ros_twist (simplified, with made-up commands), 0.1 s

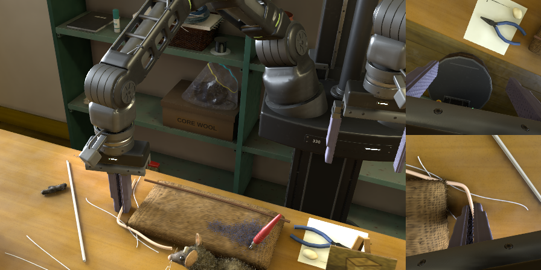R 544 -462 912, 0 0 -100, 5 -100 0, 5. L 462 -22 1041, 0 0 -100, 0 -100 0, 110. Camera 1168 -187 1526, -82 -15 -56, -20 98 3

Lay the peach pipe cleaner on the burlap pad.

right_twist: {linear: {x: 0.054, y: -0.034, z: 0.041}, angular: {x: 0.00, y: 0.00, z: 0.00}}
right_gripper: {position: 0.000}
left_twist: {linear: {x: 0.000, y: 0.000, z: 0.000}, angular: {x: 0.00, y: 0.00, z: 0.00}}
left_gripper: {position: 0.110}
